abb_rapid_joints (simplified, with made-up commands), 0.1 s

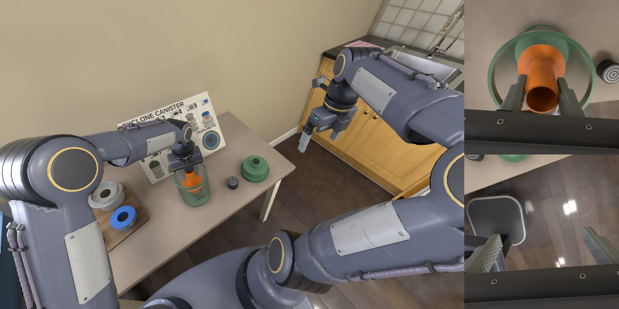R joints 29 -10 3 97 -18 84 -25, 293 -423 354, 0 0 -100, 0 -100 0, 110. L joints -34 51 -2 82 -17 59 42, 477 -45 156, 0 0 -100, 0 -100 0, 39. Torso joints 498. Base. Camera 43 -33 748, 59 -26 -76, -40 -92 0
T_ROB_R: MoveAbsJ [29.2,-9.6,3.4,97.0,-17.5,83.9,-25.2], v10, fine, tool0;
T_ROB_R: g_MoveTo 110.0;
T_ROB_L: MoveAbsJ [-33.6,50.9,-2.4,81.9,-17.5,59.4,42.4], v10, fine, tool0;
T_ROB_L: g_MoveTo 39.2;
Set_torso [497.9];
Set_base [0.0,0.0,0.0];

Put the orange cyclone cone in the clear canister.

T_ROB_L: MoveAbsJ [-33.3,51.8,-2.5,82.3,-17.6,57.9,42.5], v80, fine, tool0;
T_ROB_L: g_MoveTo 31.3;
